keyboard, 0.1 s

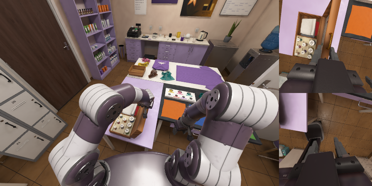R 264 624 255, 0 100 0, 100 0 9, 56. L 42 560 420, 2 91 41, 96 9 -25, 30. Base. Camera 1673, 0 71 71, 100 0 0

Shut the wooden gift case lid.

L> d7 f2 w2
